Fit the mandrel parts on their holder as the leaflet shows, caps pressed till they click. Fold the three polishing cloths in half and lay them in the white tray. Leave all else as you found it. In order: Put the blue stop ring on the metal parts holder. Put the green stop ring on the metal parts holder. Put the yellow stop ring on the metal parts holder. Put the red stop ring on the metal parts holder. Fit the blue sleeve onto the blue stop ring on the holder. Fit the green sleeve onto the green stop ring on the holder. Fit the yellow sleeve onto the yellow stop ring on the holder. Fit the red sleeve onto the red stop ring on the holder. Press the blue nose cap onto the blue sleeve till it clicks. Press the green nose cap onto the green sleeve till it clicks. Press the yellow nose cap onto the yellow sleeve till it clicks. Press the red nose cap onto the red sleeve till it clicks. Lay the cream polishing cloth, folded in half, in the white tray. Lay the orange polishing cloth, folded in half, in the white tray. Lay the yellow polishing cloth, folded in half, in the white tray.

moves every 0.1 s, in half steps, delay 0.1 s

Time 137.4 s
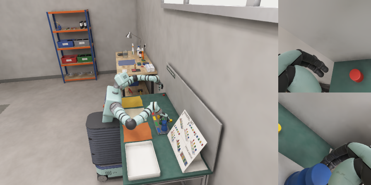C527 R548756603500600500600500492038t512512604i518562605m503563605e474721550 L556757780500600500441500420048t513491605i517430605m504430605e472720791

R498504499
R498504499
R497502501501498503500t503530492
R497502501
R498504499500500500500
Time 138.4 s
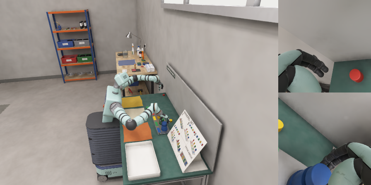C527 R549759603499600500600501493038t512512604i518562605m503563605e474723550 L556757780500600500440500420048t513491605i517430605m504430605e472720791

R498502499
R498504499
Rt504530492
R497498501
hold
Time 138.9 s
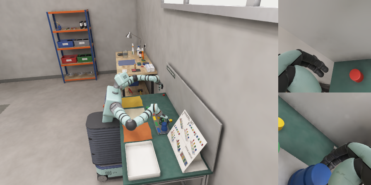C527 R549761603499600500600501493038t512512604i518562605m503563605e474723550 L556757781500600500441500420048t513491605i517430605m504430605e472720791

hold
R497500501
R497504501
R497506501
R497508501
R498508499
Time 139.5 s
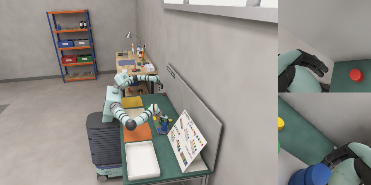C527 R549761603499600500600501493038t512512604i518562605m503562605e474723550 L556757780500600500440500420048t513491605i517430605m504430605e472720791

R497508501
R497510501
hold
hold
R497510501
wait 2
R498500499500500500500
R497502501
R497502501
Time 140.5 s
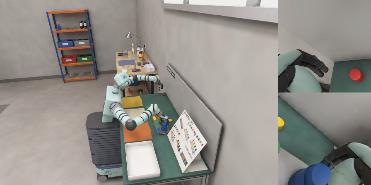C527 R549761602499600500600501493038t512512604i518562605m503562605e474724550 L556757781500600500440500420048t513491605i517430605m504430605e472720791

R497498501
R497498501
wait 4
R497494501
R497490501
hold
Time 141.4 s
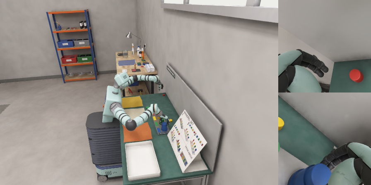C527 R549761602499600500600501493038t512512604i518561605m503562605e474723550 L556757780500600500441500420048t513491605i517430605m504430605e472720791

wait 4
R497496501
hold
hold
hold
R497496501
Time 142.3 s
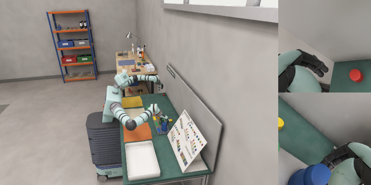C527 R549761602499600500600501493038t512512604i518561605m503562605e474723550 L556757780500600500440500420048t513491605i517430605m504430605e472720791

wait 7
Rt503525495i499484496m501491498
Rt501510499i500494499m500497499
Rt500499500i500501500m500501500
Rt500499500i500501500m500501500
Rt500499500i500502500m500502500
Rt500498500i500502500m500502500
Rt501496500i500505500m500505500
Rt501492500i500510500m500510500
Ri500511500m501510500
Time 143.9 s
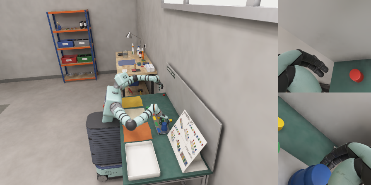C527 R549761603499600500600501493048t512507605i518567605m503567606e474723550 L556757781500600500441500420048t513491605i517430605m504430605e472720791

Rt500496500
hold
Ri500501500
Rt500501500
hold
R498496499
R498482499
R496464501
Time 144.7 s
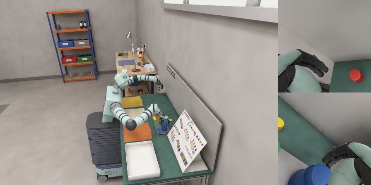C527 R549761603499600500600501493061t513502605i518576605m504576606e474723550 L556757780500600500440500420048t513491605i517430605m504430605e472720791

R492456512500498500500
R488456525500496500500
R478470548500488500500
R470488568500482500500
R466496577500478500500
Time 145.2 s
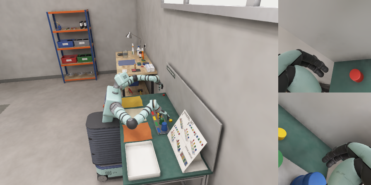C527 R546752608499600500600501497061t513502605i518576605m504576606e476721552 L556757780500600500441500420048t513491605i517430605m504430605e472720791

R465496583502478501500
R463496583502480501500
R463496583500480500500
R465496583500478500500
R465496581502478501500
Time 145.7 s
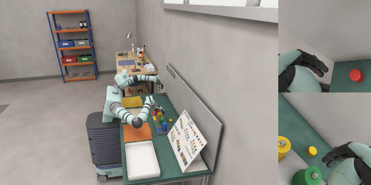C527 R538752631499600500599501517061t513502605i518576605m504576606e488725559 L556757781500600500441500420048t513491605i517430605m504430605e472720791

R463496581502478501500
R463498581502480501500e549516558
R465498583502480501500e549516562
R465496581500478500500e544512565
R463498581501478498500e540512570
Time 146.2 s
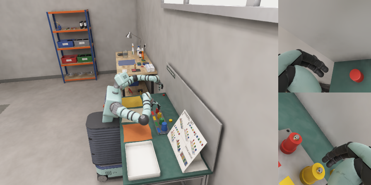C527 R529752654499600500593501536061t513502605i518576605m504576606e501727573 L556757781500600500441500420048t513491605i517430605m504430605e472720791

R463498581503478499500
R466504579502478501500
R468508578502478501500
R469518576502480501500
R469524576500484500500e518534575
